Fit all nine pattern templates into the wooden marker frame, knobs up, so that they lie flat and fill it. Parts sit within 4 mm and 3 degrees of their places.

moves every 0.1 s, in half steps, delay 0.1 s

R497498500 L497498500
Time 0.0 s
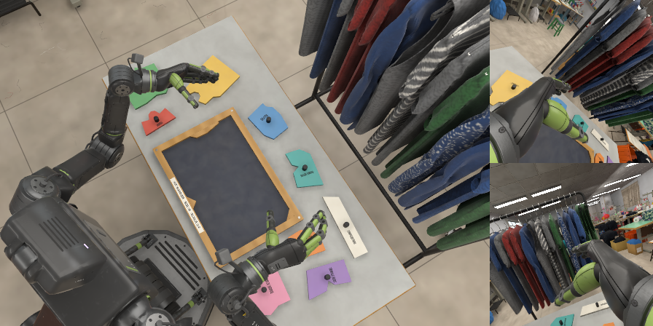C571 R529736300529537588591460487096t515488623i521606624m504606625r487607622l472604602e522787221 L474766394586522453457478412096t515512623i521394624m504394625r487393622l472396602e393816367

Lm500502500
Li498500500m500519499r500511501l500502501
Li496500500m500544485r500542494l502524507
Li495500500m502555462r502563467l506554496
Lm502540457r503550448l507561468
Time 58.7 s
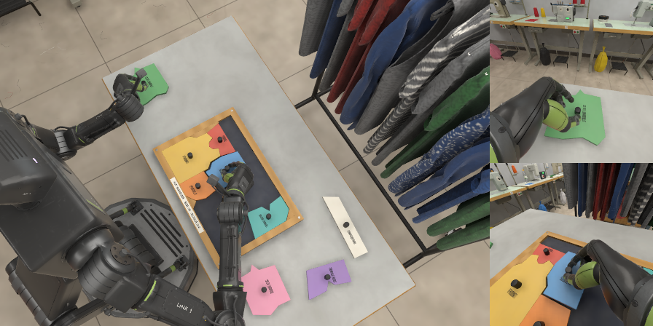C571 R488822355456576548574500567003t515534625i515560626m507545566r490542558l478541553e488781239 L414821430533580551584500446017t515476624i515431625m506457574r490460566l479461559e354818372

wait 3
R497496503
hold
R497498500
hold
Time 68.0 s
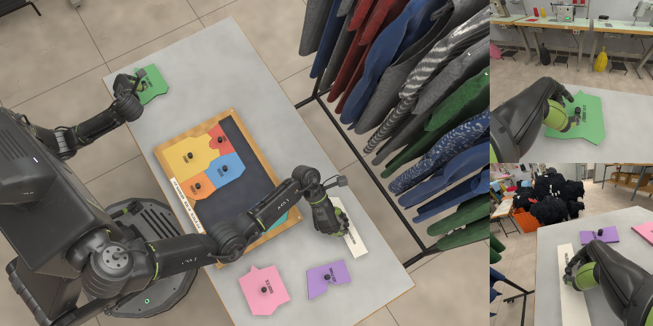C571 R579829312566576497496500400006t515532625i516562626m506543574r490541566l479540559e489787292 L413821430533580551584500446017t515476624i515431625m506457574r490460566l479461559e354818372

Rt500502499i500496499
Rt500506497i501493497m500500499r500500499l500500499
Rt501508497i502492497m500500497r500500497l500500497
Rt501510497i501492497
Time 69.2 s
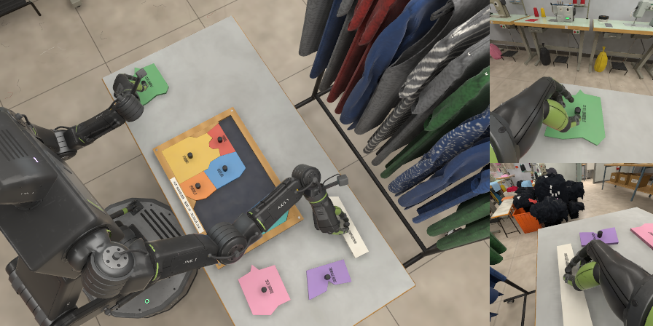C571 R579826312565576497496500400004t515533625i516559626m506544567r490541559l479541553e489787292 L414821430533580551584500446017t515476624i515431625m506457574r490460566l479461559e354818372

R488432508500488500500e509502467
R477448516500474500500
R468468520499464499500
R465486522500462500500
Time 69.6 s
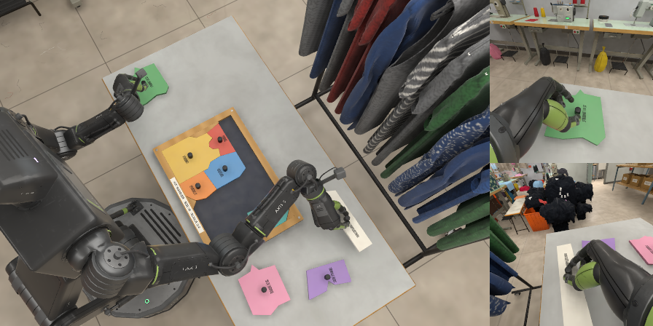C571 R575814315565576506509500400004t515533625i516559626m506544566r490541558l479541553e490788285 L413821430533580551584500446017t515476624i515431625m506457574r490460566l479461559e354819372

R465496522500462500500
R467498524500464500500
R467498524500464500500
R468498522500462500500
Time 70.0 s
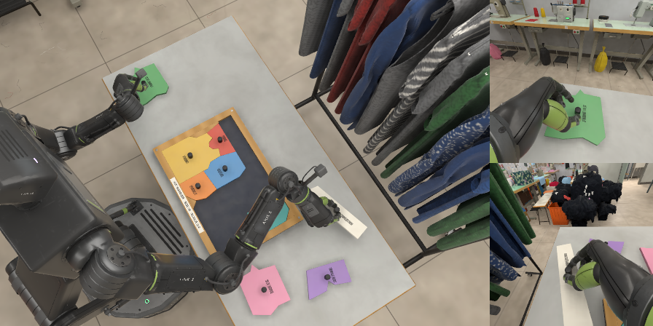C571 R568813321561576524537500407004t515533625i516559626m506544566r490541558l479541553e486794274 L413821430533580551584500446017t515476624i515431625m506457574r490460566l479461559e354819372

R468498522500462500500e493504452
R468496522500462500500e494500454
R468496522500462500500e494500456
R470498524500464500500e494498459
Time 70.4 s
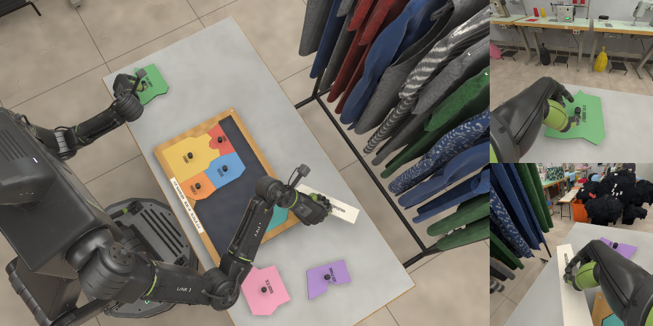C571 R561813326551576540562499422004t515533625i516559626m506544566r490541558l479541553e484796263 L414821430533580551584500446017t515476624i515431625m506457574r490460566l479461559e354818372

R468498525501464501500 L497498500
R468496525501462501500
R470496524501462499500
R470496524501462499500
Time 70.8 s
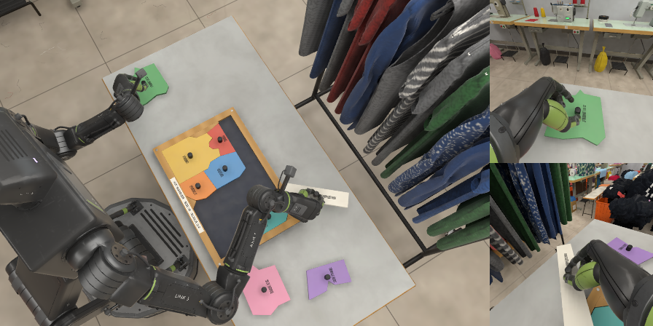C571 R554813333538576553582500442004t515533625i516559626m506544566r490541558l479541553e483795255 L413821430533580551584500446017t515476624i515431625m506457574r490460566l479461559e354818372

R470496524500464500500
R470496524500464500500
R470498524501462501500e506478470
R470496524501462501500e509476473
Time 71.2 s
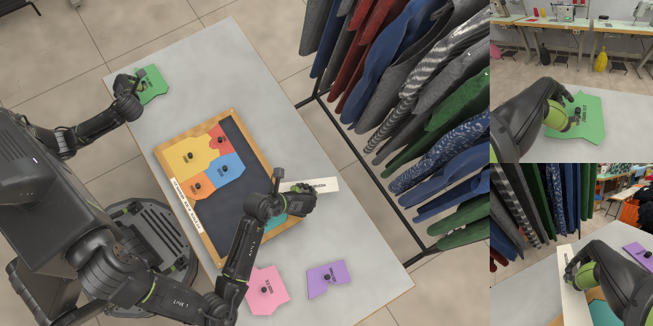C571 R547813338522576562594500467004t515533625i516559626m506544566r490541558l479541553e483793248 L413821430533580551584500446017t515476624i515431625m506457574r490460566l479461559e354818372

R468496525500462500500e509478478
R470496527500462500500e509480484
R471494525501464499500e511478485
R470496527500464500500
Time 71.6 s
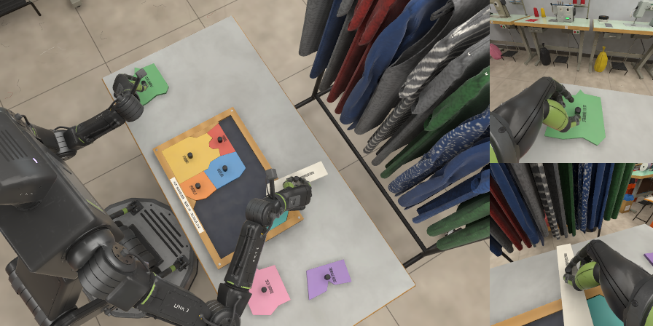C571 R540813344503576565600500496004t515533625i516559626m506544566r490541558l479541553e485788243 L413821430533580551584500446017t515476624i515431625m506457574r490460566l479461559e354818372

R470496527500462500500
R470496527501462501500
R470496527500462500500
R470496527500462500500
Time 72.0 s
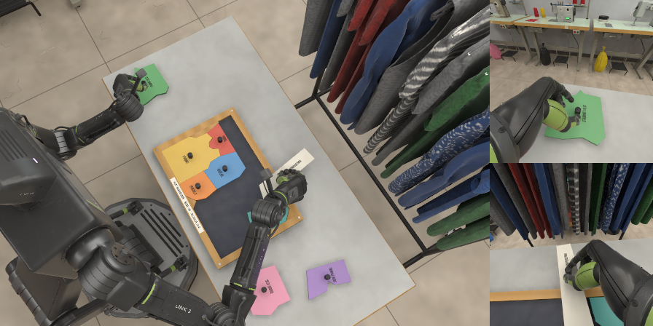C571 R533813350484576563597500524004t515533625i516559626m506544566r490541558l479541553e488784242 L413821430533580551584500446017t515476624i515431625m506457574r490460566l479461559e354819372

R470496527500464500500
R471496528501464499500
R470496529503462500500
R468496528500462500500
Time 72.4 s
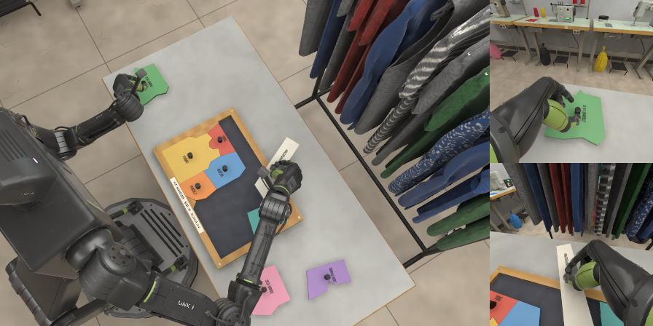C571 R526813356467576557586500550004t515533625i516559626m506544566r490541558l479541553e491780245 L413821430533580551584500446017t515476624i515431625m506457574r490460566l479461559e354819372

R467496529500462500500
R467496529500462500500
R469496531500462500500
R470496529500462500500
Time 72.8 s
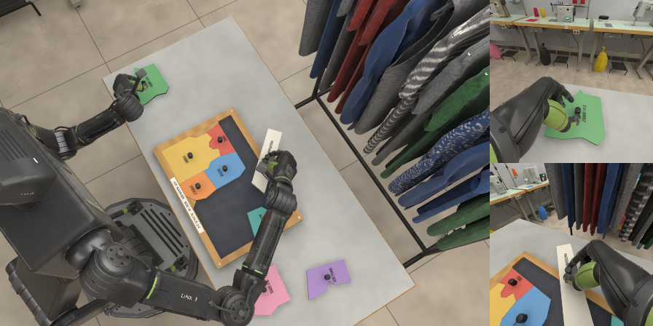C571 R519813362452576545568500573004t515533625i516559626m506544566r490541558l479541553e494780252 L413821430533580551584500446017t515476624i515431625m506457574r490460566l479461559e354819372

R467496529500464500500
R467496529500464500500
R467496529501462499500
R467496529501462499500
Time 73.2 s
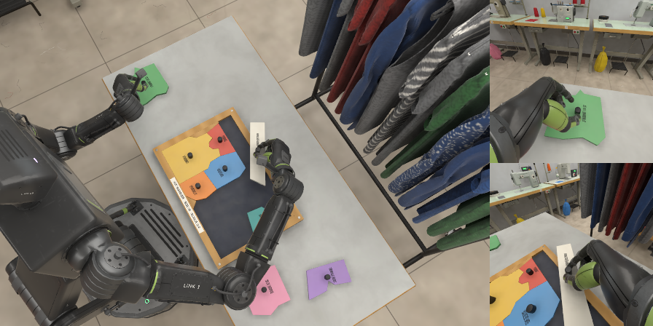C571 R512813368441576529545500589004t515533625i516559626m506544566r490541558l479541553e495782263 L413821430533580551584500446017t515476624i515431625m506457574r490460566l479461559e354819372

R467498529500464500500
R469498531500464500500
R469496531499462499500
R466496531499462499500
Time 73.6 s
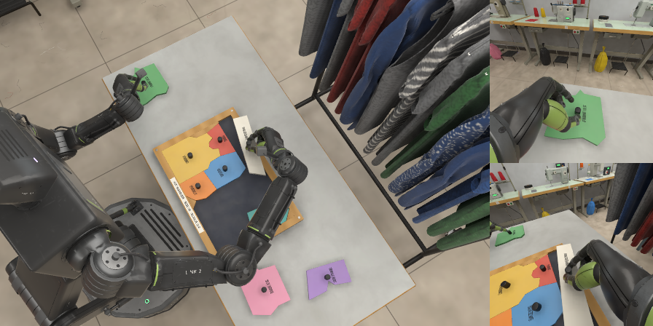C571 R505813374435575512518500598004t515533625i516559626m506544566r490541558l479541553e495782278 L413821430533580551584500446017t515476624i515431625m506457574r490460566l479461559e354819372

R470510527500468500500
R477530519500476500500
R486538512500486500500
R493534504500494500500
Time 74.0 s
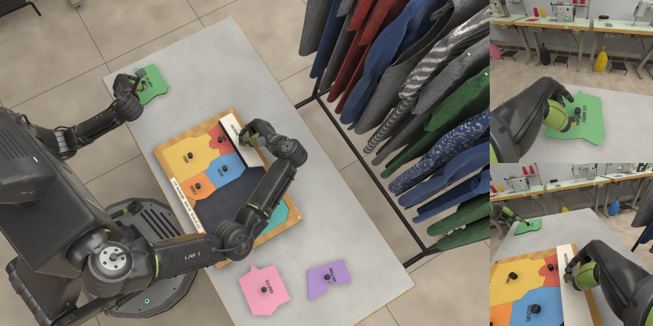C571 R499818379434575497496500600004t515533625i516559626m506544566r490541558l479541553e493780293 L413821430533580551584500446017t515476624i515431625m506457574r490460566l479461559e354819372

R499522499
R500512497
hold
hold
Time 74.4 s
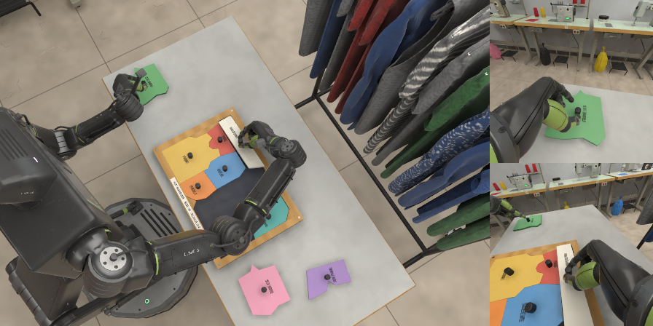C571 R499823379434575496494500600004t515533625i516559626m506544566r490541558l479541553e491781296 L413821430533580551584500446017t515476624i515431625m506457574r490460566l479461559e354819372

hold
hold
hold
R497498497
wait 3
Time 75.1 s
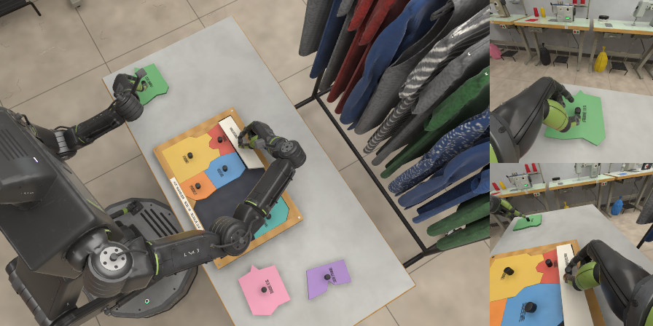C571 R499823379434575496495500600004t515533625i516559626m506544566r490541558l479541553e491781296 L413821430533580551584500446017t515476624i515431625m506457574r490460566l479461559e354819372

R499498499503502500500
R496498499504502498500
R496500499
R499500499t502508498i501491497
hold
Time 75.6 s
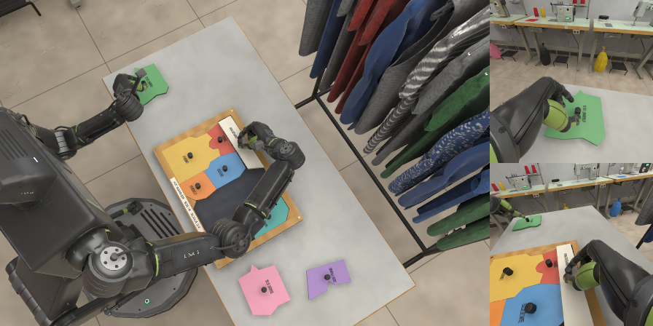C571 R499823379435576498496499600004t515533625i516559626m506544566r490541558l479541553e491782294 L413821430533580551584500446017t515476624i515431625m506457574r490460566l479461559e354819372

R497498500
R497498500
hold
hold
